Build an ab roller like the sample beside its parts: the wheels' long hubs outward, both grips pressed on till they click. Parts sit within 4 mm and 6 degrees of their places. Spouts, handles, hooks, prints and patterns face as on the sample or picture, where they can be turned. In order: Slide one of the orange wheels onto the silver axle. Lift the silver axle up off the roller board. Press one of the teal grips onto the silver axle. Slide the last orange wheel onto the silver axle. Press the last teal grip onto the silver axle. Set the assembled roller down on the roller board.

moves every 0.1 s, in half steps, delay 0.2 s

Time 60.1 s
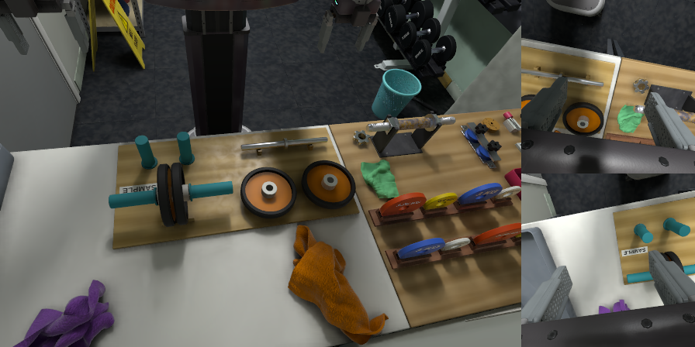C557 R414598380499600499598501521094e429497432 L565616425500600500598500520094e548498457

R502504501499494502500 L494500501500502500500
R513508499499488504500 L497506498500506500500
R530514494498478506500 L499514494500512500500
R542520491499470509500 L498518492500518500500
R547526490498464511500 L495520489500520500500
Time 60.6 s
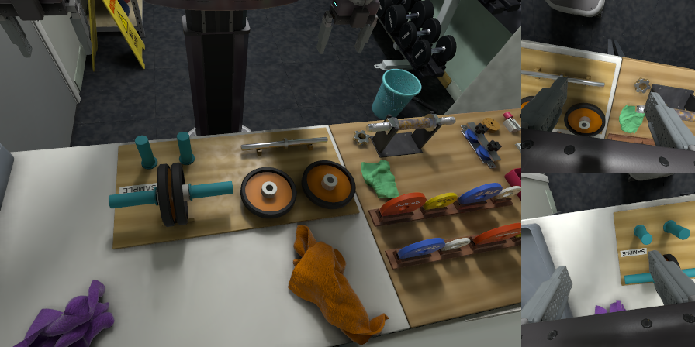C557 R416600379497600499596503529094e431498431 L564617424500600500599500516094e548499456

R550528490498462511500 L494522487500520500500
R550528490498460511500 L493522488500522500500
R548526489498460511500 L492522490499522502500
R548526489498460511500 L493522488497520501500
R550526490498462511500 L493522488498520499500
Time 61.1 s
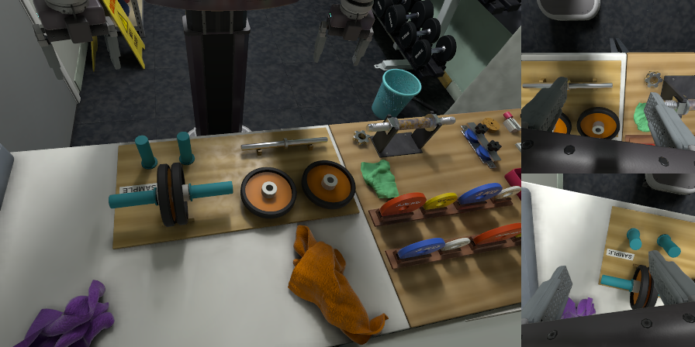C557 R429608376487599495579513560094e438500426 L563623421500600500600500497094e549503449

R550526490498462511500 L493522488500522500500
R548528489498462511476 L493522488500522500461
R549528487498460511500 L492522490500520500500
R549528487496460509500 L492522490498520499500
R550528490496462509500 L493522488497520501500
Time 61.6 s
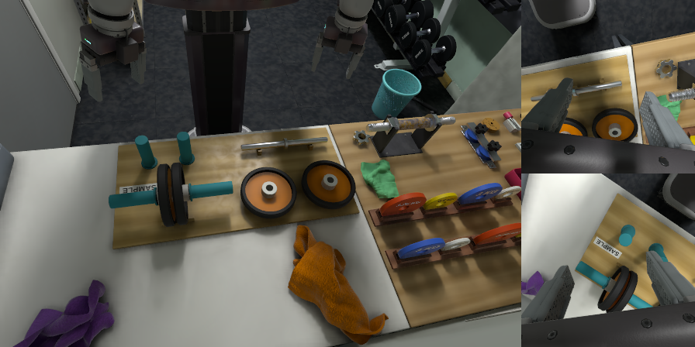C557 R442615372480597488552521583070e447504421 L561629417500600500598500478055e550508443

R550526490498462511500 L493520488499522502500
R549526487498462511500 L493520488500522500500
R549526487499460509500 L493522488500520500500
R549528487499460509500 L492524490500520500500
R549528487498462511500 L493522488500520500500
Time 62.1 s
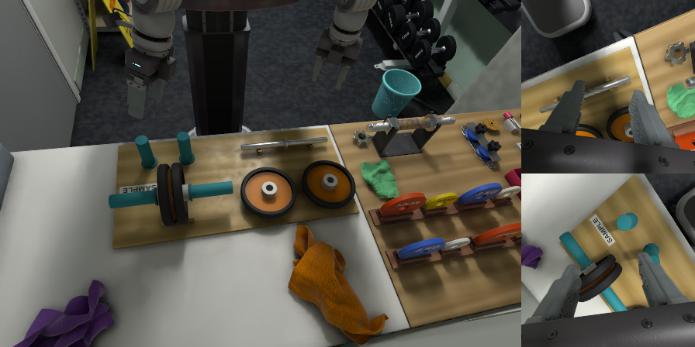C557 R455622368476595478518526595070e457510416 L559635414500600500591500460055e550513437

R549526487498462511500 L493520488498522499500
R551526488498460511500 L493520488498522499500
R551528488498460511500 L492522490500520500500
R551526488496462509500 L492522487499520502500
R550526485496462509500 L492522487499520502500
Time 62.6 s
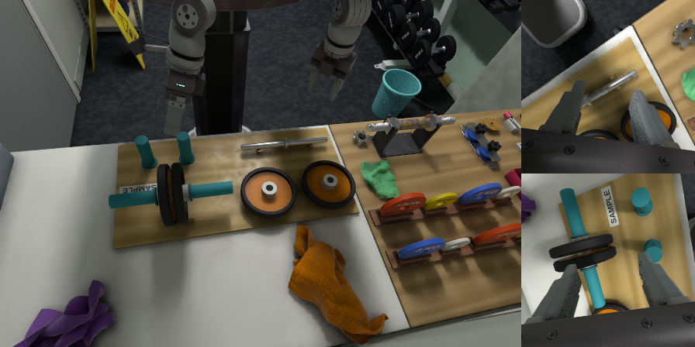C557 R469630364476592469481527594070e467518414 L558642410501600500582500443055e550518432

R549526487498460511500 L493522488500522500500
R551526488498460511500 L493522488500522500500
R551528488498462511500 L492520487498520499500
R551528488498462511500 L490520489498520499500
R552526486498460511500 L492522487500520500500
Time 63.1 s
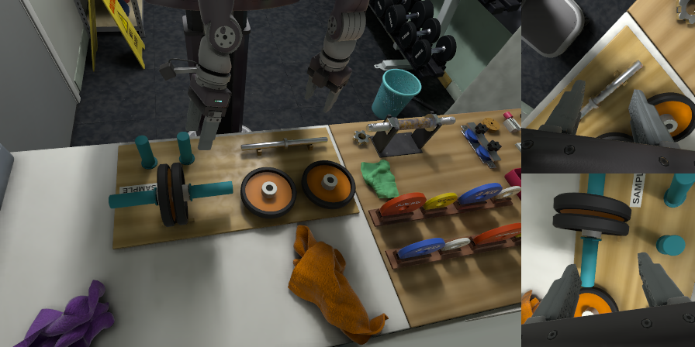C557 R481637361479589460450525583070e474525413 L556647407500600500571500430055e550523428

R552526486498460511500 L493522488500522500500
R552526486499460509500 L493522488500522500500
R551526488499462509500 L492522490500522500500
R551526488498462511500 L492522487497520501500
R551528488496460509500 L492520487497520501500
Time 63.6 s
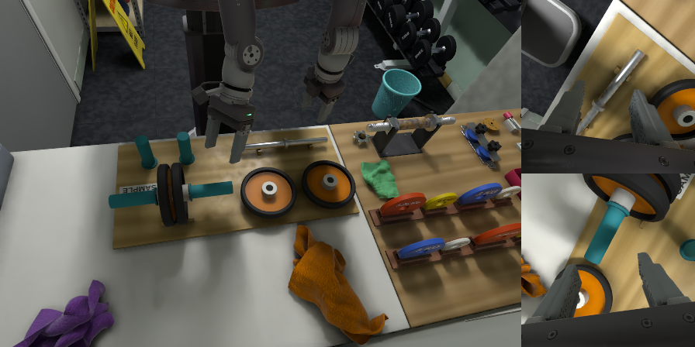C557 R497645356486587452420518557070e484535411 L554654403500600500555500416055e549530423

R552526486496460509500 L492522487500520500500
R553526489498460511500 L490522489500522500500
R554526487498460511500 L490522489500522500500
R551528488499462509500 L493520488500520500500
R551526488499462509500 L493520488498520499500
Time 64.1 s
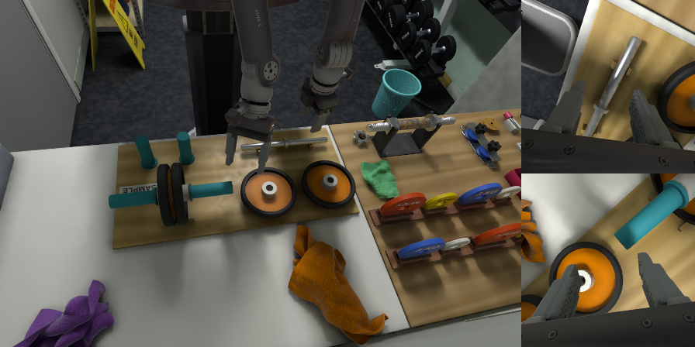C557 R510652353494585447405510528070e489543411 L553660400500600500539500408055e548535420

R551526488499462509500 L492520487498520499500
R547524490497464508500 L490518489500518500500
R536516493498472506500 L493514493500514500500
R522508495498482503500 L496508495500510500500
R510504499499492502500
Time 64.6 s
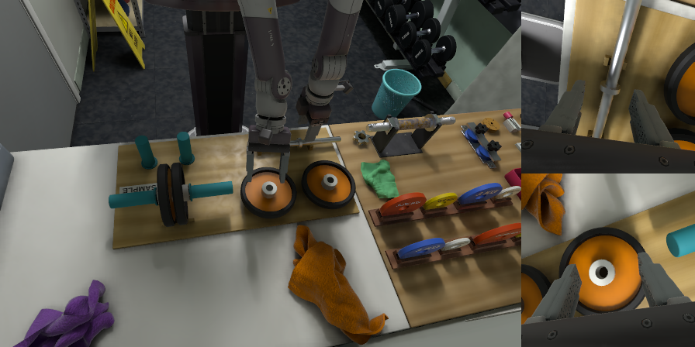C557 R524659350504584446400501494070e494555410 L551666396500600500522500402055e547542417

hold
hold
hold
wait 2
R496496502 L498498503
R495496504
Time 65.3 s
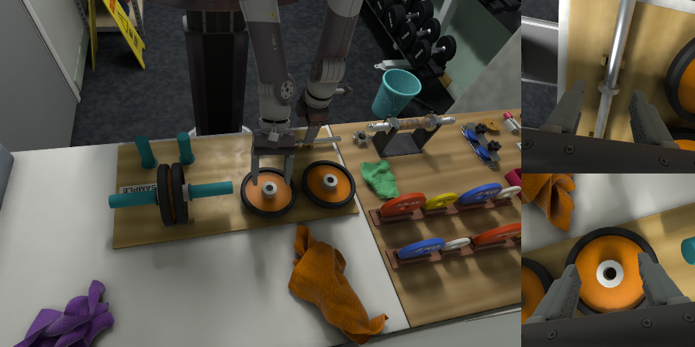C557 R525660349505584446400500490070e494556410 L551666396500600500520500402055e546542416

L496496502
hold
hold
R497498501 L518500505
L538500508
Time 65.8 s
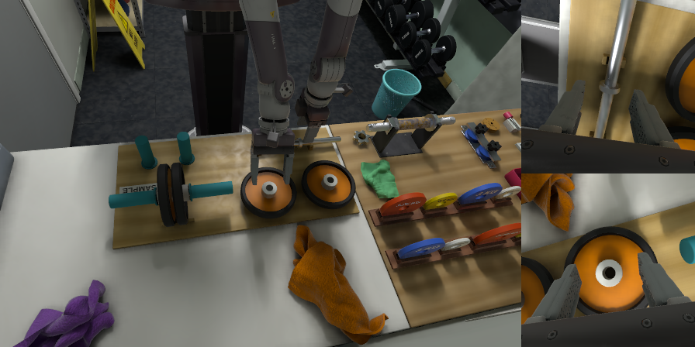C557 R525660349505584446400500490070e494555410 L551666396500600500520500402055e546542416

L548498510
L545498508
L527498506
hold
hold
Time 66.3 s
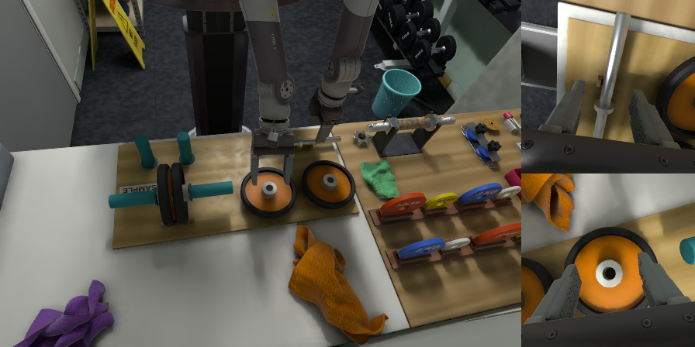C557 R525660349505584446400500490070e494555410 L561666398500600500520500402055e554542418

L496498502
R498500503 L499502502
R499516502 L506516502499502502500
R503534499498498499500 L512534503
R503548499 L511554502
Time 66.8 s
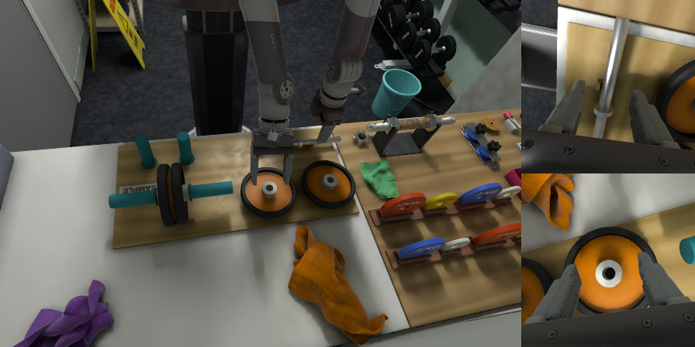C557 R525661349505584446400500490070e494557410 L561668398500600500519500402055e555544418

R503548499498500499500 L504562501
R500538500498500499500 L500548500498500499500
R497522501 L499526502
L498510503
hold
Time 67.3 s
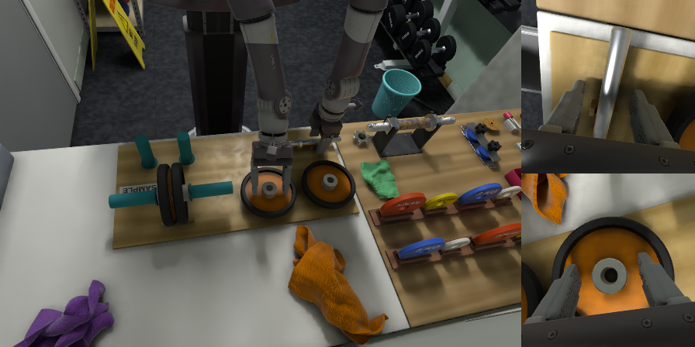C557 R526672349506583445401500490070e495567410 L563680398499600500519500402055e557555416

hold
R498498503500500500460 L497498501500500500460
R499498502500500500460 L497498501500500500460
R497498501500500500460 L497496501500500500466
R496498502498500499464
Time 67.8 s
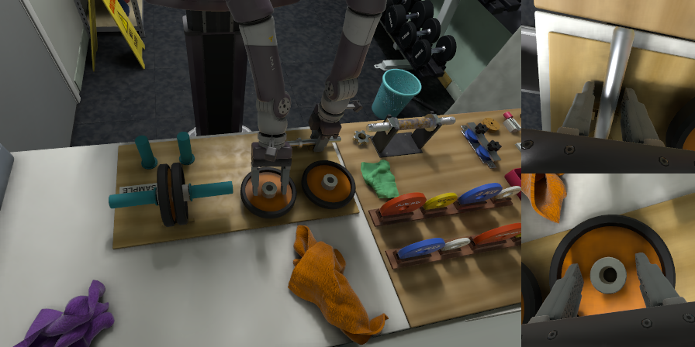C557 R526672349506583445401500490036e495568410 L563681398499600500519500402017e557556415

hold
hold
hold
hold
R498484503 L499482502
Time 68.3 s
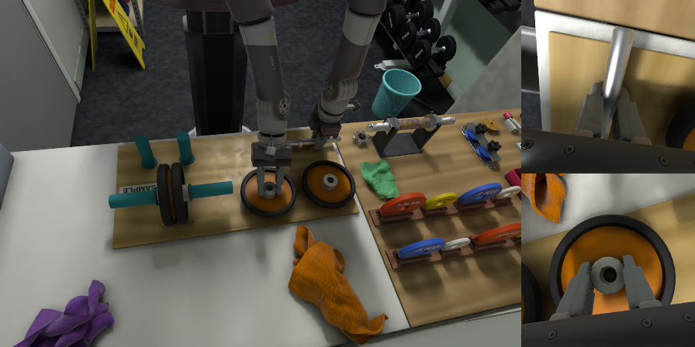C557 R526672349506583444401501490037e495567410 L563681398499600500519500402017e557556415

R496466502502500497500 L499464502
R492444504507502490500 L500440500
R486432510511506483500 L502424497497500501500
R481428514516508475500 L508424491496500499500
R479432517520508470500 L513434487496500499500
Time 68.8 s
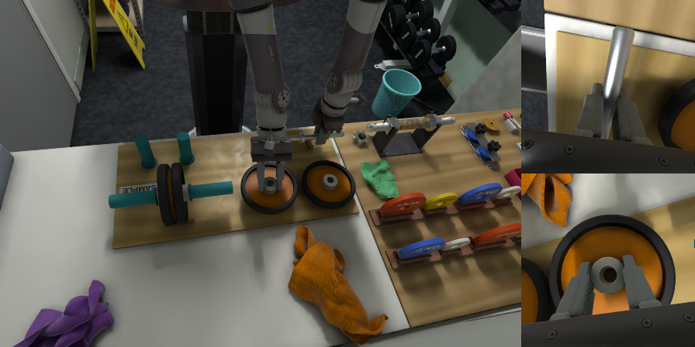C557 R525665349510584447401505491037e493561409 L564673397500600499519499402017e557550417

R476438518522510467500 L518444483496500499500
R476438518522510467500 L519448482494500498500
R475438520523510465500 L519450482494498498500
R478436519523508465500 L519450482494498498500
R479436517523508465500e443466510 L519448482493500500500e504482508
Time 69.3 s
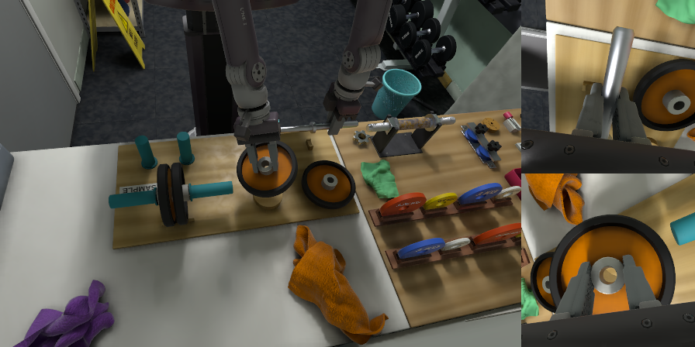C557 R520646353532587462407536503037e477542411 L569656393501600494519494402017e558534423

R477436516522510467500 L519448482493500500500
R478444515520510465500 L519448482493500500500
R482454510517510463500 L519450482494500498500
R484468506514508461500 L518450480494500498500
R483474503510510459500 L513452480492498497500
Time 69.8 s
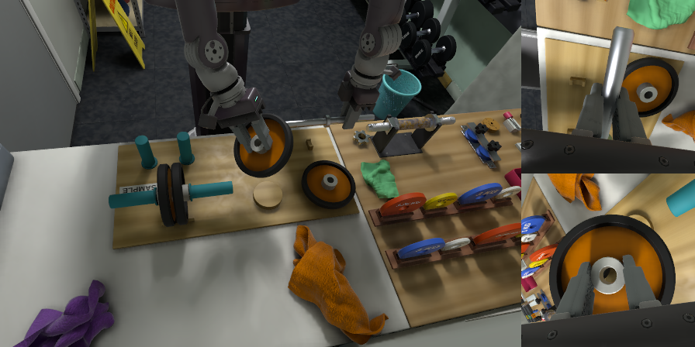C557 R515632357556579474423561519037e464535414 L574643388502599488519488403017e558526427

R483478503507510459500 L498456477491498499500
R484476502507510459500 L482462474491500499500
R483478503509510461500 L469466470491500499500
R482478502509510461500 L463468469491500499500
R482478502509510461500 L461470468489500498500
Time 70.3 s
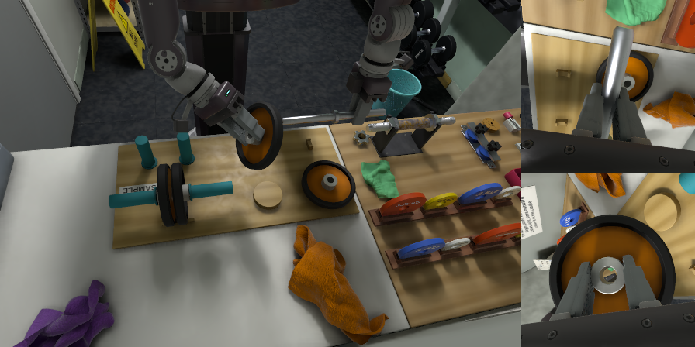C557 R511627358578557474451582530037e454540413 L573633381504598481519481404017e555520430

R482478502508510462500 L462470470489500498500
R482480502508510462500 L462470470490500501500
R482480502507508464500 L465472473490500501500
R486484503506506473500 L474478478493500500500
R492490502504504483500 L483484486496500499500
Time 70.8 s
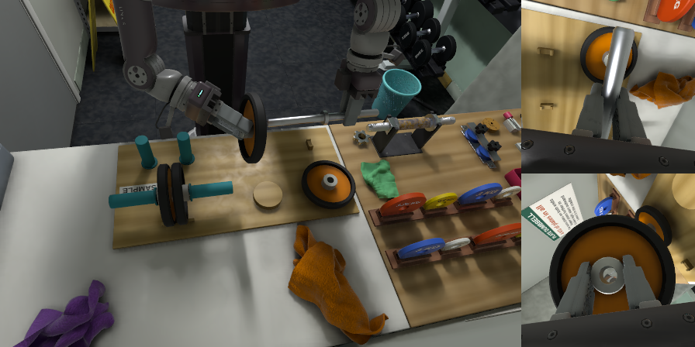C557 R506622357591530470483590540037e448546411 L564626372506596473519472406017e548517431

R496494502501502491500
L497494501
L498496503499500502500
hold
hold
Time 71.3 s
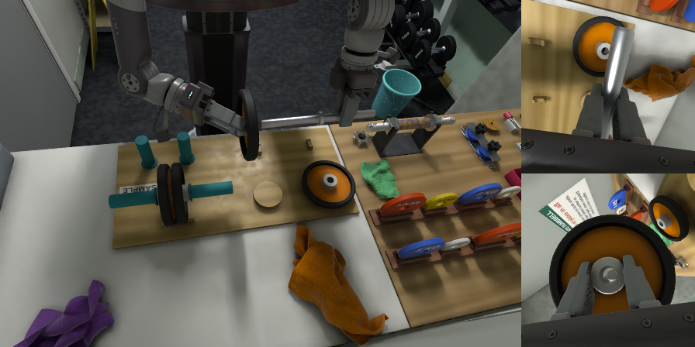C557 R505621357592523469491591541037e447548410 L561624370506595471519470406017e547516431

hold
hold
R501498503
R502498504
hold
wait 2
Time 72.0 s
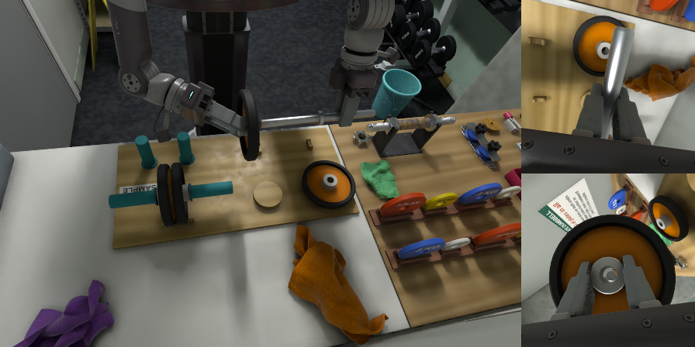C557 R506621358592523469491591541037e447549410 L561624370506595471519470406017e547516431

R507496504
R516494508
R527494510
R540496512 L501496503
R559498515
R579498518
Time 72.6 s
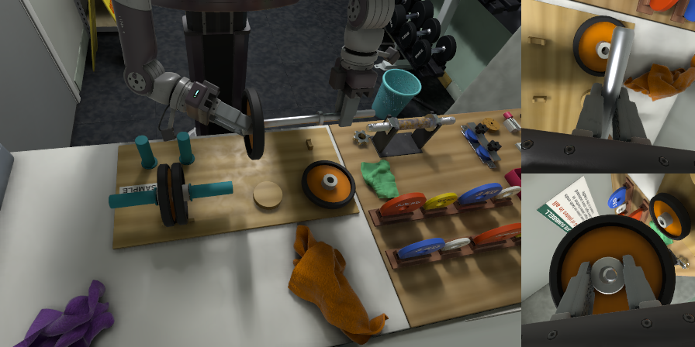C557 R509621359592523469491591541037e449548411 L561624370506595471519470406017e547516431

R591498522
R593498523
R587498521
R576498519
R555498515
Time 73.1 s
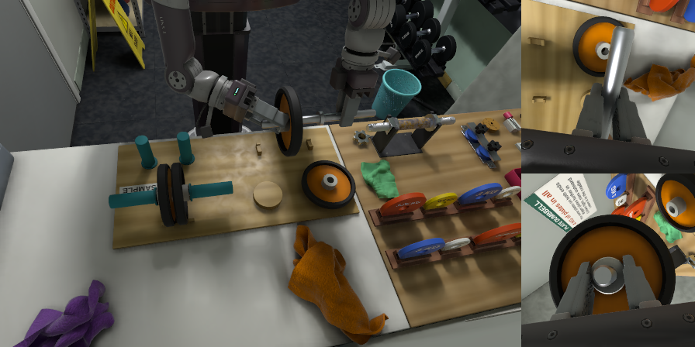C557 R532621363592523469491591541037e464549415 L562625370506595471520470407017e547516431

R532498509
hold
hold
R499496502
hold
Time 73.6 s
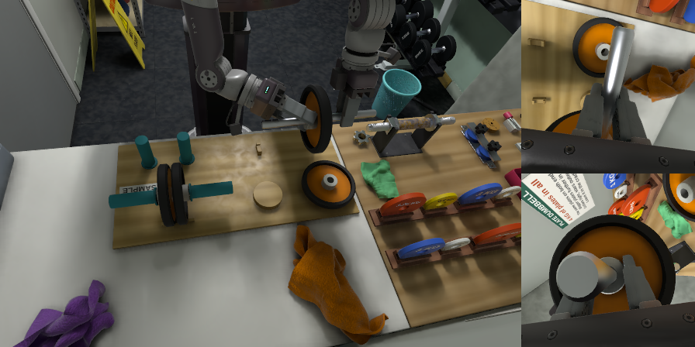C557 R542621366592523469491591541037e469550416 L562625370506595471519470407017e547516431

R501498503500502500528
hold
hold
hold
R496496502
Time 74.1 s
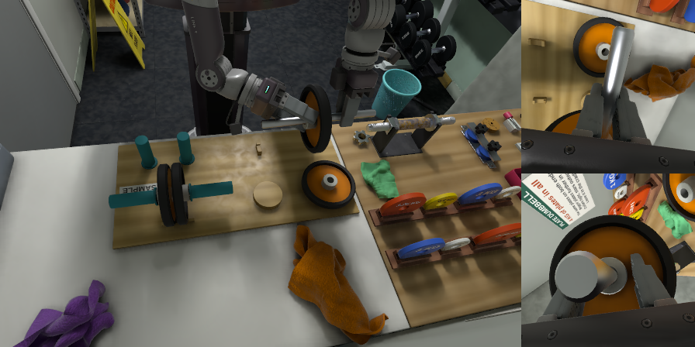C557 R543621366592523469492591542065e469550416 L562625370506596471519470406017e547516431

R484494506
R467490514
R441486521499502504500
R420486524502504508500
R413492519503506517500e454456523
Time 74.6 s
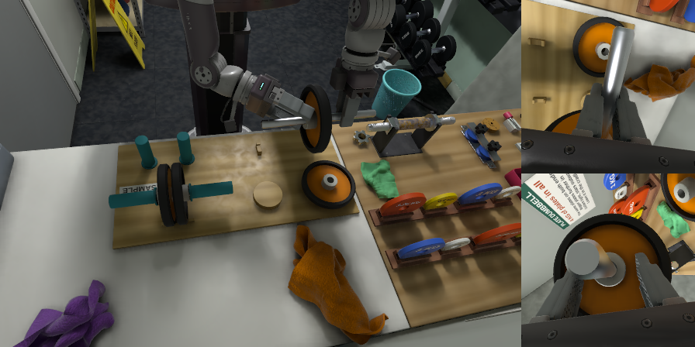C557 R536619368592524468491590542065e466546418 L562625370506596471519470406017e547516431

R413502512504510527500
R416510504504512534500
R415516502506514538500
R416514500506514538500
R415514502506514538500
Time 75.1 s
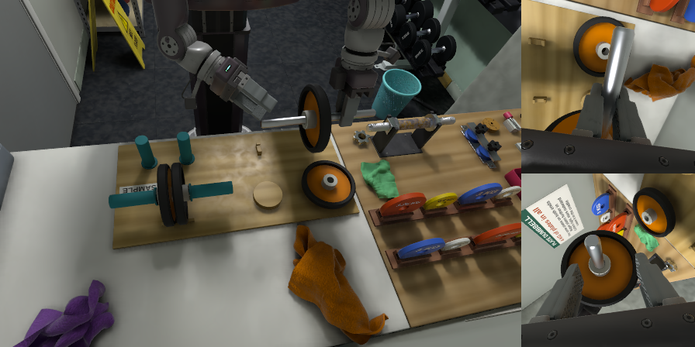C557 R516620370582542462477586546065e457537423 L562625370506595471519470406017e547516431

R415514502508516539500
R413514501508516539500
R413512501505516539500
R412512502505516539500
R412512502507516540500
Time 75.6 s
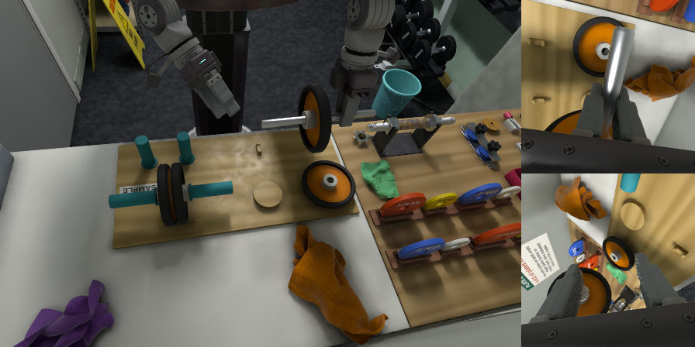C557 R492624370555570455456570556065e450524430 L562625370506595471519470406017e547516431

R412512502508516539500
R410510503508516539500
R410508503505516539500
R411508504505516539500
R411508504508516539500
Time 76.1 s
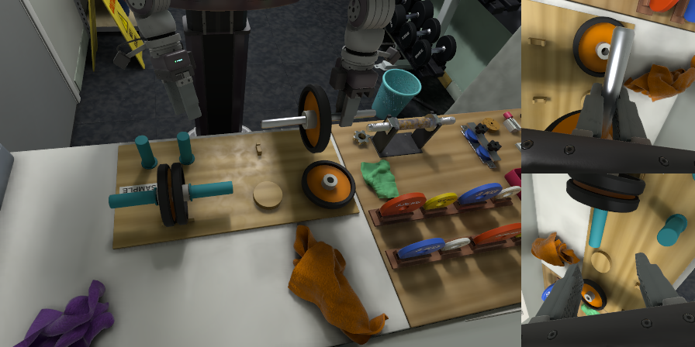C557 R472627370525585454445551566065e448520432 L562625370506595471519470406017e547516431

R413510505509514537500
R418514504509512534500
R432526505516510523500
R451538506525506509500
R465550506532504499500
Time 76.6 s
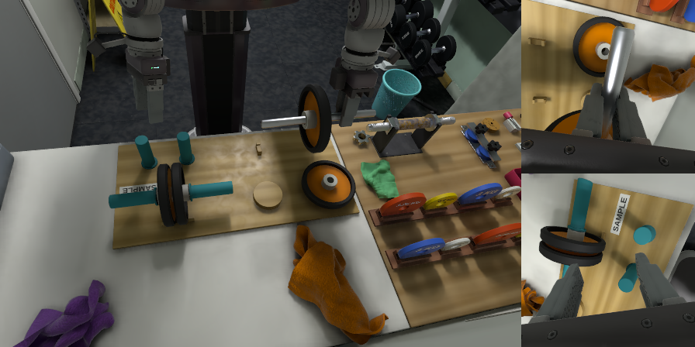C557 R449631371492592462441527576065e447521431 L562624370506595471519470406017e547516430

R475556505533502493500
R478556505534500491500e482520385 Le501500503
R481556504533500490500
R485542505525500490500
R491528506517500492500
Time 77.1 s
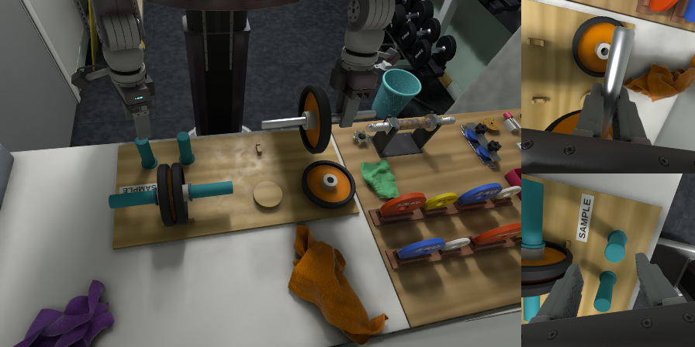C557 R442646371496600492443505582065e443524403 L562625370506595471519470406017e547516431

R498512503508500496500
hold
hold
hold
hold
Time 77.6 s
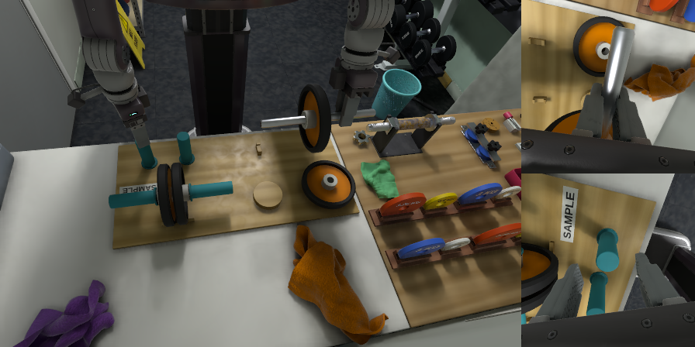C557 R441650372500600500443500582065e441529399 L562624370506595471519470406017e547516431

hold
R499518502
R501542503
R502570504
R502588504
R502588504
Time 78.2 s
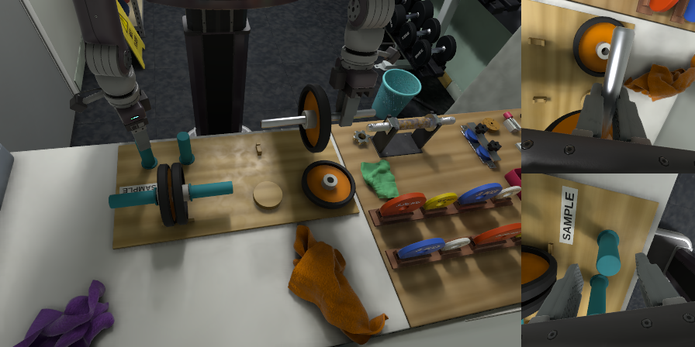C557 R441656372500600500443500582065e441536396 L561624370506595471519470406017e547516431

R502574504497498501500
R502548504
R501526503
R499508502
hold
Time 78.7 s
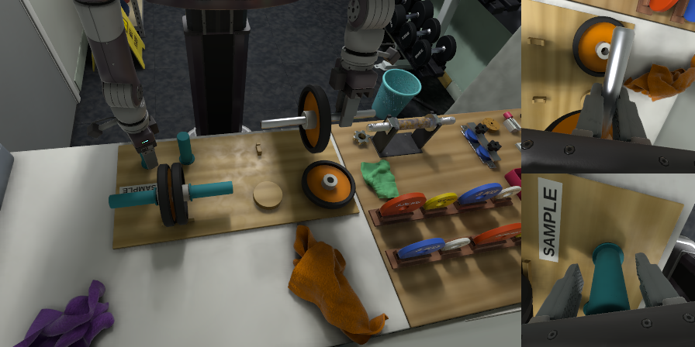C557 R442675372500600500442500582065e441551391 L561625370506595471519470406017e547516431

R501498503
R501498503500500500460
R501498503500500500460
R500498500500500500460
R500498500500500500469
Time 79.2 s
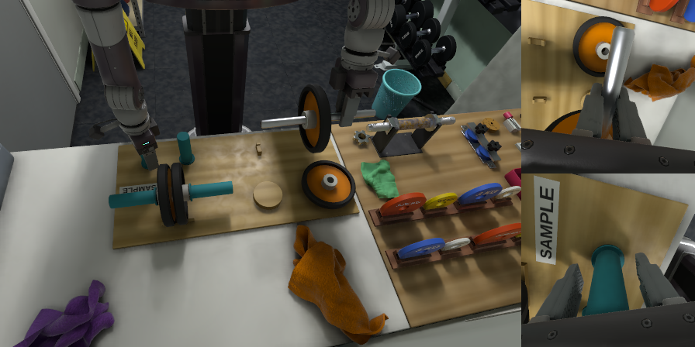C557 R442676372500600499442500582047e441551391 L561625370506595471519470406017e547516431

hold
hold
R502484501497500501500
R507464500496500499500
R519438496487500498500
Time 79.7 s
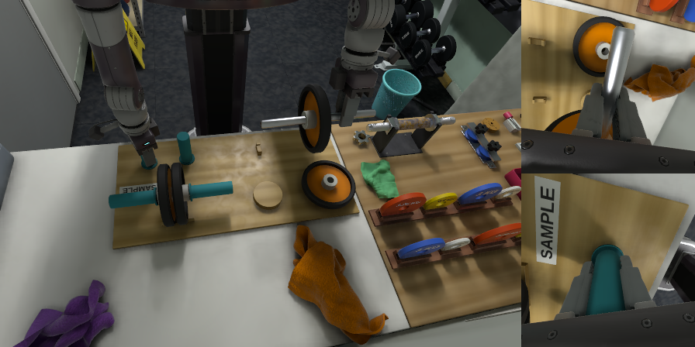C557 R442675372500600499443500582031e442550391 L561625370506595471519470406017e547516431

R533418490478500500500
R544412488474500500500e531432566 Le502500497
R549416487472500499500
R549426491474498495500
R549436491479494489500e518454531
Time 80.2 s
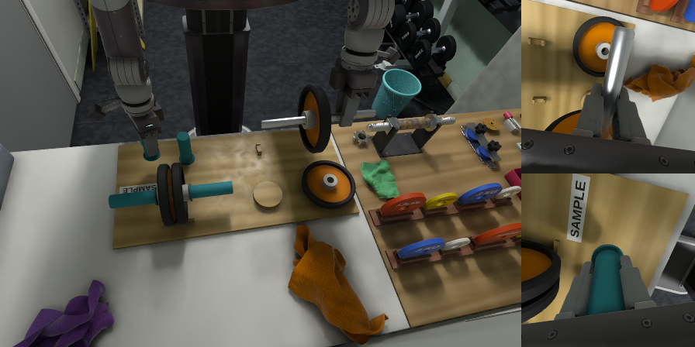C557 R449658369502598483443515580031e447534403 L561625370506596471519470406017e547516431

R548452489485488478500e501468513 Le501500498
R546468492494484470500e487476484 Le499500502
R543478500499480466500
R542478501498480463500
R542478501498480463500
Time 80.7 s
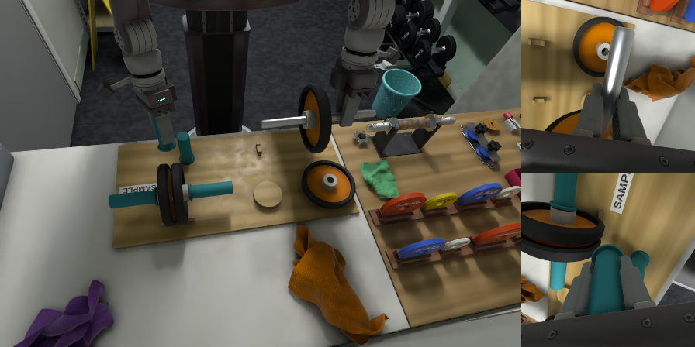C557 R461644367519593470440535572031e447524405 L562624370506595471519470406017e547516431

R539476502498480463500
R539476502500480464500
R539474502497480465500
R539474499497480465500
R538474501497480465500
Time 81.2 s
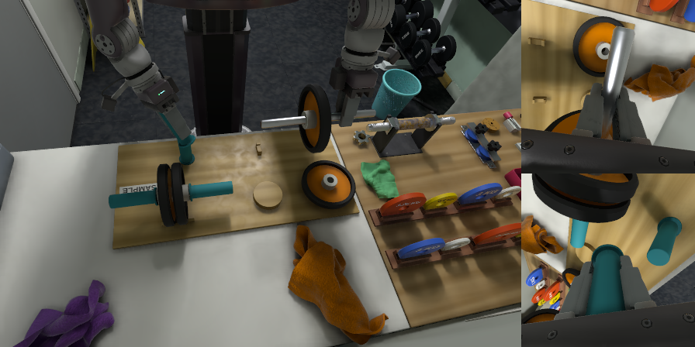C557 R472638366552582475442555560031e441526401 L562624370506595471519470406017e547516431

R536474500497480465500
R538474501497480465500
R536472500497480465500
R535472501497480465500
R535472501497480465500
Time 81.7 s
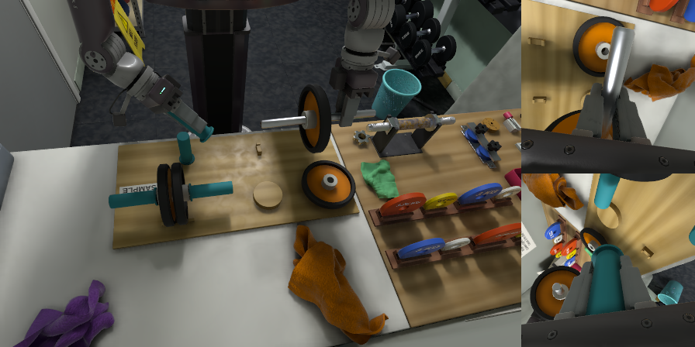C557 R482632366577561485452573549031e437532396 L561624370506595471519470406017e547516431

R535472501497480465500
R534470503497480465500
R534470503497482465500
R532470502499482466500
R532470502499482466500
